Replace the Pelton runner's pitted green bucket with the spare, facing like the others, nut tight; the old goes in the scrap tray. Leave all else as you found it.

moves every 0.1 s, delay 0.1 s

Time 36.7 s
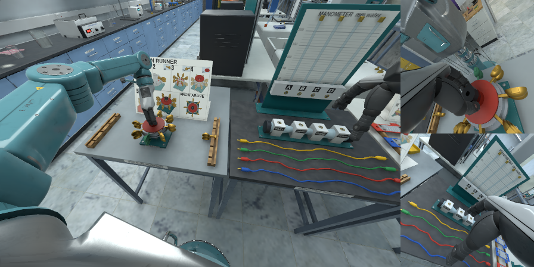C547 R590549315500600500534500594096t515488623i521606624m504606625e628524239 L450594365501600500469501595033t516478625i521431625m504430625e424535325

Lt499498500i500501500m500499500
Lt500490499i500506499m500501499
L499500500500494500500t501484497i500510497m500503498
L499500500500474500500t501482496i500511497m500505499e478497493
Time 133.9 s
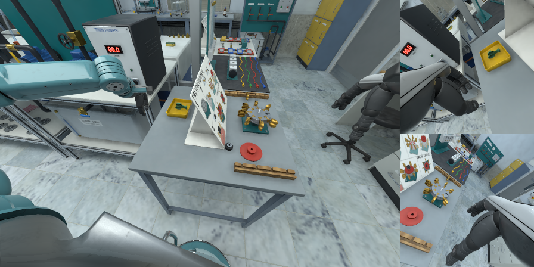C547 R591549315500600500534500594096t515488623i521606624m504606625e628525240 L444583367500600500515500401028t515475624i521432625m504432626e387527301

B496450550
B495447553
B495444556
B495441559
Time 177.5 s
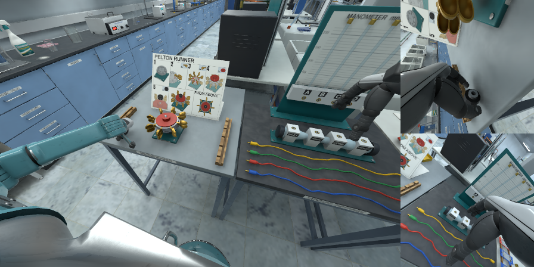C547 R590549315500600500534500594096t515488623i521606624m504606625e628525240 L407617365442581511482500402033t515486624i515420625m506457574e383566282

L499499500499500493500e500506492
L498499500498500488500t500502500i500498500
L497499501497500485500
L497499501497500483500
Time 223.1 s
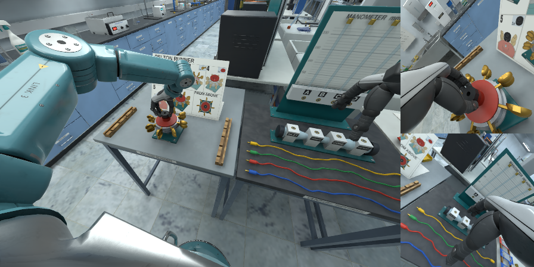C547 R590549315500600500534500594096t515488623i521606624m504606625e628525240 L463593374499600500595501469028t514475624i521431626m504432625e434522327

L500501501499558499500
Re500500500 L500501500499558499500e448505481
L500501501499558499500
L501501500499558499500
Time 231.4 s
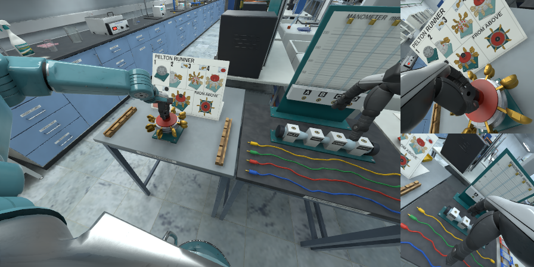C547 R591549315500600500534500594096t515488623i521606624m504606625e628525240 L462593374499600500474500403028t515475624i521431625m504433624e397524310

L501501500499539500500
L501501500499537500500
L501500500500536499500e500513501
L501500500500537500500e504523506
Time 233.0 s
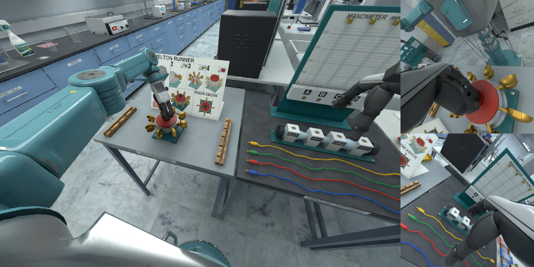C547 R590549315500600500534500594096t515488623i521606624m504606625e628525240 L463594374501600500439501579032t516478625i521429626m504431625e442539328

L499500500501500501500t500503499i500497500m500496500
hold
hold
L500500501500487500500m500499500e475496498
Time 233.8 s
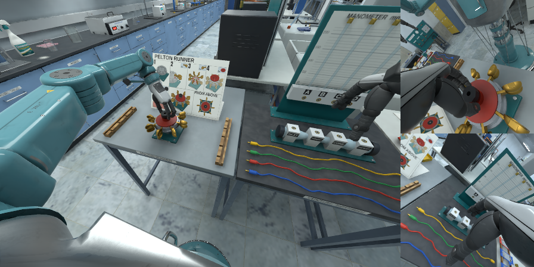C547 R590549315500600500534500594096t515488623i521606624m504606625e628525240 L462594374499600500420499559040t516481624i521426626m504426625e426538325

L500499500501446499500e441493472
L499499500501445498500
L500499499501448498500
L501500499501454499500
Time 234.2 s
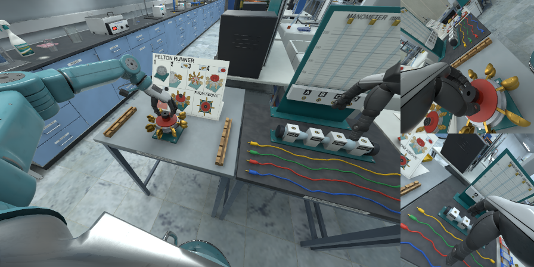C547 R591549315500600500534500594096t515488623i521606624m504606625e628525240 L462594374498600500401498483040t515481625i521426626m504426625e400535313

L501499500501459499500
L500499500501461499500e489490491
L500500499500461499500
L501500499500461499500
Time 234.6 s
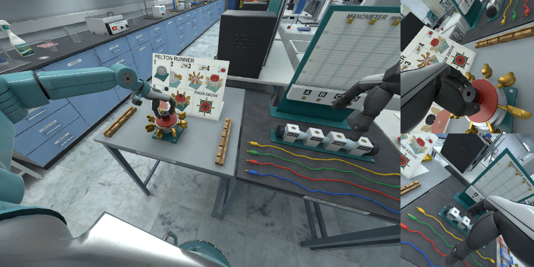C547 R590549315500600500534500594096t515488623i521606624m504606625e628525240 L462593374498600500423499436040t515481625i521426626m504426625e395532309

L500500501501460499500
L500500501501455500500
L500500501501449500500
L501499501501445500500
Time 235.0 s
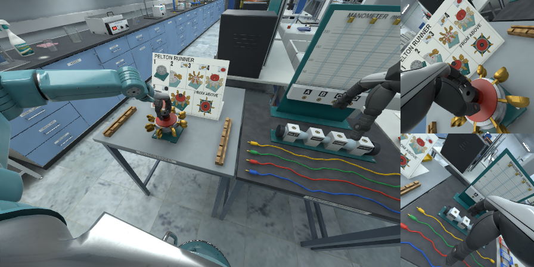C547 R590549315500600500534500594096t515488623i521606624m504606625e628525240 L462593374499600500472499404040t515481625i521426626m504426625e396531310

L500500501501443500500
L500499501501442501500e545500526
L500500500500441501500
L501500500500441501500
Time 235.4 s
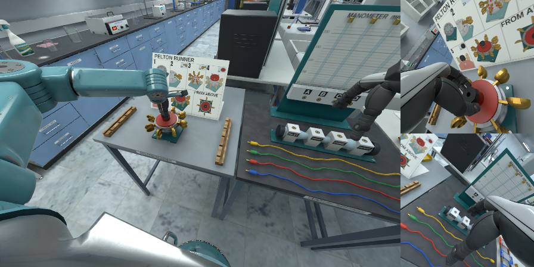C547 R590549315500600500534500594096t515488623i521606624m504606625e628525240 L462593374500600501550500413040t515481625i521426626m504426625e410531319

L501502499500441501500e551504517
L501502499499441501500e551492512
L500500499500442500500e551483509
L500498499501442500500e547490505
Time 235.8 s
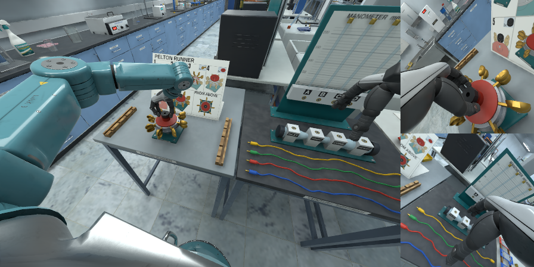C547 R590549315500600500534500594096t515488623i521606624m504606625e628525240 L462594374499600500600500491040t515481625i521426626m504426625e436530327

L500498500501443500500t500497500i500502500m500501501e545502503
L501500500500453500500t500494500i500506500m500504501
L501500501500467500500t500494500m500505500
L500500500500483500500t500494500i500506500m500506500
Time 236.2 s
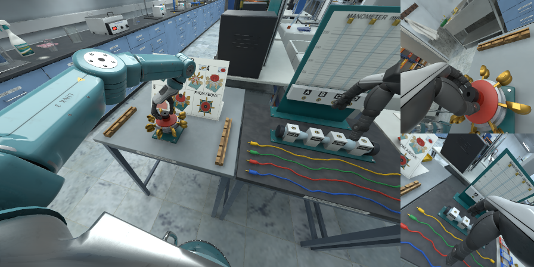C547 R590549315500600500534500594096t515488623i521606624m504606625e628525240 L462593374500600500580500560033t515477625i521429626m504428626e451533328

L500500500500494500500t501497499i500503499m500501499
Lt502491498i500506498m501502499
Lt502485496i499509497m501503498
Lt502483495i499511497m500505498
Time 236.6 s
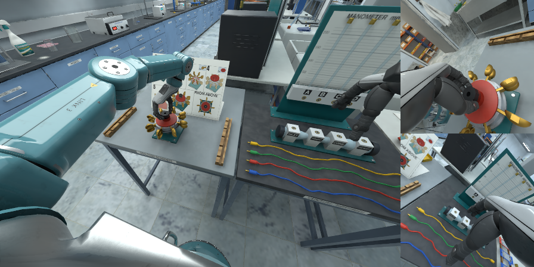C547 R590549315500600500534500594096t515488623i521606624m504606625e628525240 L463593374500600500574500568030t514475625i521430625m504431625e453534328

L499500500500508500500t502484496
L499500500500526500500i499512497m500505499
L499499500500543500500e469477500
L499499500500552500500
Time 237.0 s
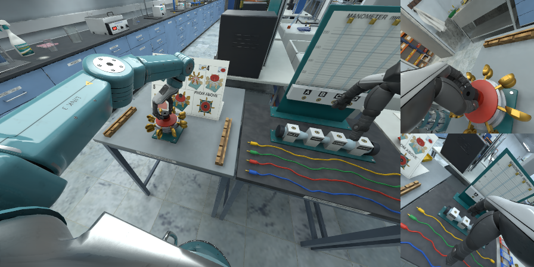C547 R590549315500600500534500594096t515488623i521606624m504606625e628525239 L462594374499600500584500555029t515475624i521430625m504431625e449532328

L499500500500556500500
L499500500499558500500e460480493
L499500501499558500500
L499500501499558500500e458486488
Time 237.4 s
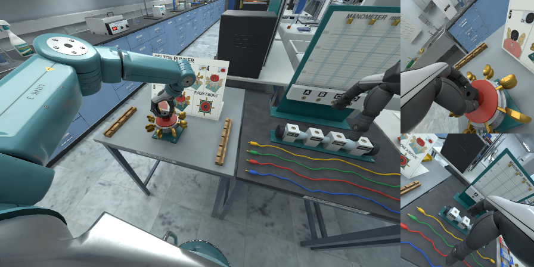C547 R590549315500600500534500594096t515488623i521606624m504606625e628525240 L462594374499600500598501479029t515475624i521431625m504432625e433523326

L499500500499558500500e451496484
L499500500500558499500
L500501501500558499500
L500501500499558500500e453513475
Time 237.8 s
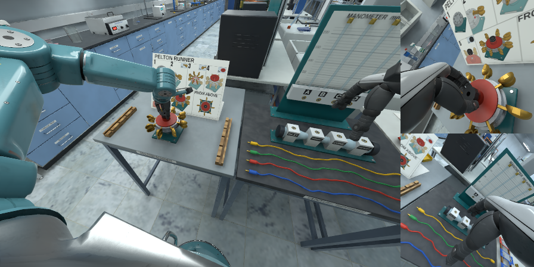C547 R590549315500600500534500594096t515488623i521606624m504606625e628525240 L462593374499600500550500413029t515475624i521431625m504432625e414520320

L500501500499557500500
L500501501500551499500
L500501500500543499500
L500501500499539500500
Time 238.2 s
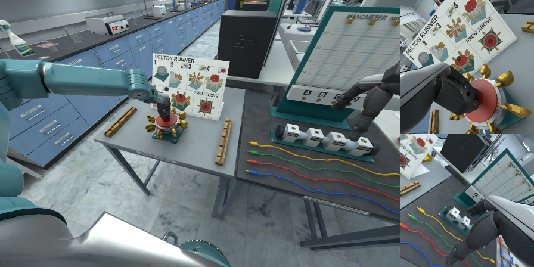C547 R591550315500600500534500594096t515488623i521606624m504606625e628525240 L463594374499600500465500406029t515475624i520430625m504432625e396525310

L500501501499537500500
L500501501500536500500
L500500501500536500500e502517503
L500500501500539500500e506527507
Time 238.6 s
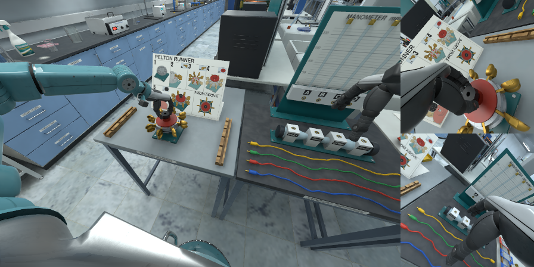C547 R591550315500600500534500594096t515488623i521606624m504606625e628525240 L462594374499600500427499432029t515475624i520431625m504432625e396527309

L500500501499543500500e515528513
L500501500499548500500
L500501500499553500500
L500500500499556500500
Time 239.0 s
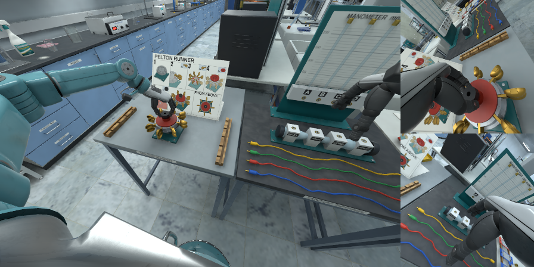C547 R590549315500600500534500594096t515488623i521606624m504606625e628525240 L462594374499600501400499495029t516475624i521431625m504432625e405538317

L500500500499554501500t499484496i500511498m500503499
L500500500500550501500t499486496i500509498m500502499
L500500500500541501500t500494499i500504499m500501500
L500500500499531502500t500501500i499500500m501500500
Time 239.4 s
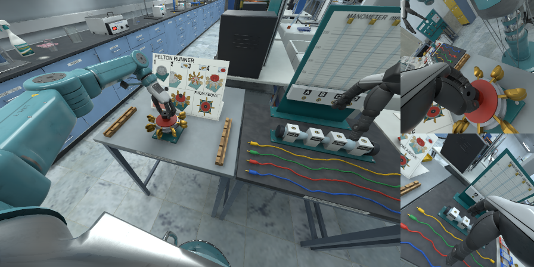C547 R590549315500600500534500594096t515488623i521606624m504606625e628525240 L462594374501600501423500564029t516475624i521430625m504432625e430540326

L500500500499518502500t500502500i500499500m500499500
Lt500502500i500499500m500498500
L499500499500502502500t499502500i500498500m500497500
Lt499504500i500496500m500496500
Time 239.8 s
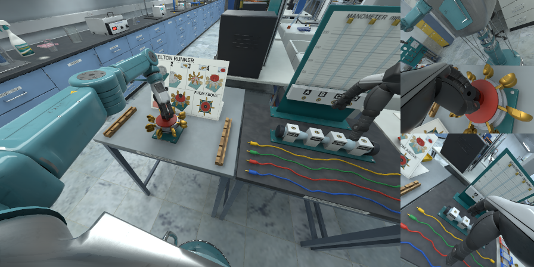C547 R590549315500600500534500594096t515488623i521606624m504606625e628525240 L463594374500600500439500579033t517478625i521428625m504430625e441540328

Lt500503500i500497500
Lt500502500i500499500m500498500
hold
Lt499500500m500499500
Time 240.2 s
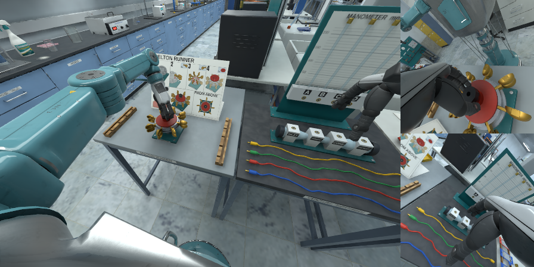C547 R590549315500600500534500594096t515488623i521606624m504606625e628525240 L462594374499600500439499579040t516481625i521426625m504426625e441539328

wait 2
L500501500500486500500
L500501500500472500500e446497492
L498499499500465499500
L500499499501459499500
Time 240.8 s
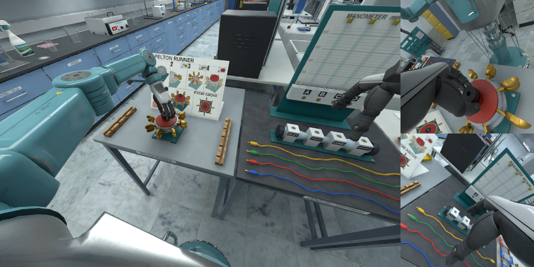C547 R590549315500600500534500594096t515488623i521606624m504606625e628525239 L462594374498600500421498562040t515481625i521426625m504426625e424539325

L501500500501450499500
L500500499501446499500e443494471
L499499499501446499500
L500499499501449499500
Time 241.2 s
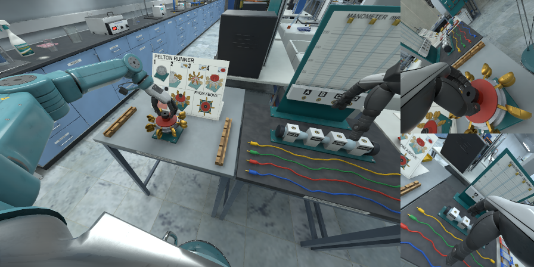C547 R590549315500600500534500594096t515488623i521606624m504606625e628525239 L462594374498600500400498506040t515481625i521426625m504426625e406538317

L500500500501455498500
L500500500501459498500
L500500499500461499500e490490491
L501499499500461499500
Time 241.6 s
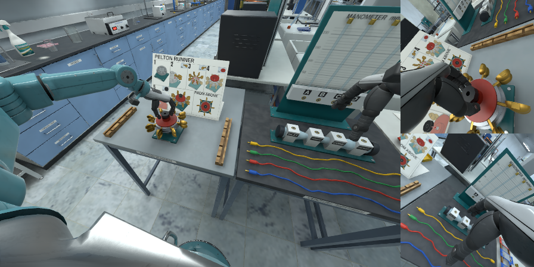C547 R591550315500600500534500594096t515488623i521606624m504606625e628525240 L462594374498600500418499443040t515481625i521426625m504426625e395534309

L501499500501460500500
L500500500501457500500
L500500501501452500500
L500500501501447500500
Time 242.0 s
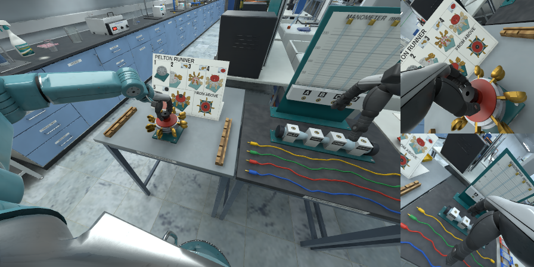C547 R591550315500600500534500594096t515488623i521606624m504606625e628525240 L462594374499600500463499407040t515481625i521426625m504426625e395533309

L501499502501444500500
L500499501501443500500e540501526
L500500500501443500500
L500500500501443501500
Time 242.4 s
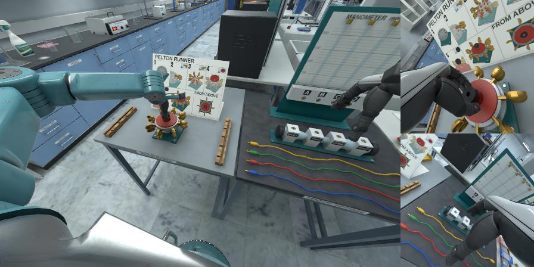C547 R591550315500600500534500594096t515488623i521606624m504606625e628525240 L463594374500600500539500408040t515481625i521426625m504426625e407533318

L501500500500442501500e550504519
L501500499499442501500e552494516
L500501499499443501500e551486512
L500500499500443501500e550485508
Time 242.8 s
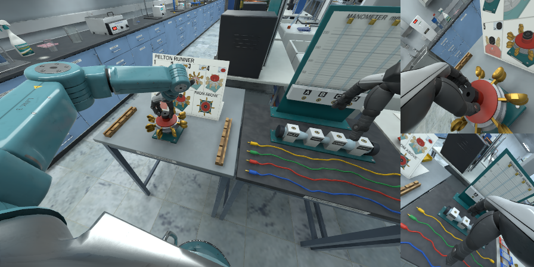C547 R590549315500600500534500594096t515488623i521606624m504606625e628525240 L462594374500600500594500466040t515481625i521426625m504426625e427534326

L500499500501443500500e547492505
L501498501501450500500t500494500i500505500m500505500
L501499501501464500500
L500500499500478500500t500495500i500505500m500505500
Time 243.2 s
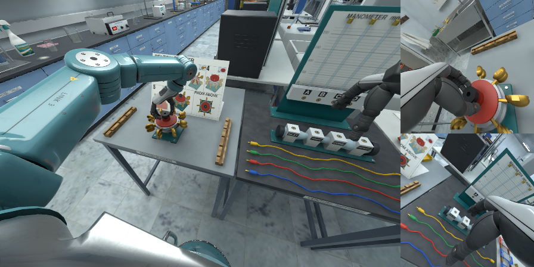C547 R590549315500600500534500594096t515488623i521606624m504606625e628525240 L463594374499600500587500549035t515478625i521428626m504428625e448532328

Lt500499500i500501500m501500500
Lt502486497i500509498m500504499
Lt503473491i500517495m500508497
Lt504464486i499523492m500512496
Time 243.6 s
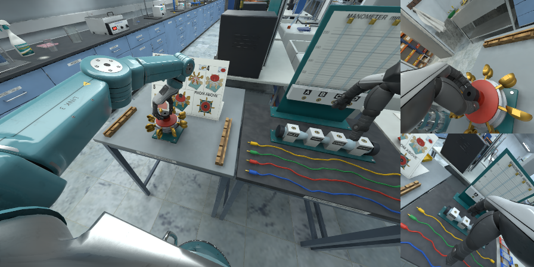C547 R590549315500600500534500594096t515488623i521606624m504606625e628525240 L463594374500600500580500560031t515476625i521430626m504430625e449533328

L499500500500503500500i499523492m501510496
L499500501500521500500t504465486i499525492m501511497e486489500
L499500501500540500500
L499500500500550500500
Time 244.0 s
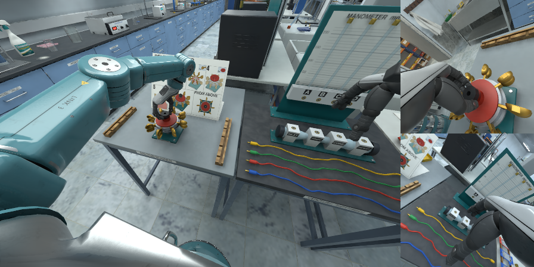C547 R590549315500600500534500594096t515488623i521606624m504606625e628525240 L463594374499600500586500550027t515474624i522430625m504432625e447532328

L499500501499552500500t505468487i498523492m500510496e466481496
L499500501499552500500t505470489i498520493m500509496
L499500501499552500500t505472490i499519494m500508497
L499500501500552499500t504473491i499518495m501507498e460487489
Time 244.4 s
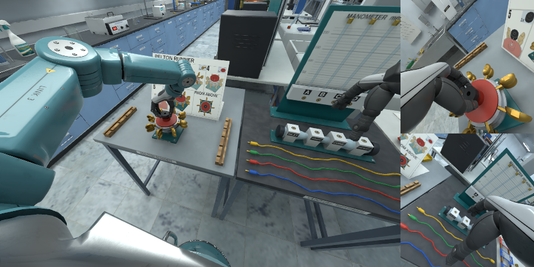C547 R590549315500600500534500594096t515488623i521606624m504606625e628525240 L462594374499600500596501471027t514474624i521431625m503433625e429523326

L500500501500552499500
L500501501499552500500t504474492
L500501501499552500500i499517495
L500501500499552499500t504475492
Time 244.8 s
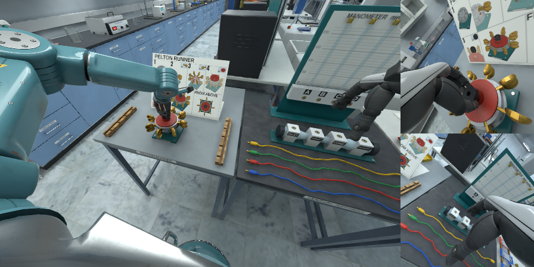C547 R590549315500600500534500594096t515488623i521606624m504606625e628525240 L462594374499600500550501413028t515475624i521430625m504433625e412521319

L501501500499552499500m501506498
L501501500499551500500t504474492i500518495
L501501500499549500500t504471490i500520494m501508497
L501501500499544499500
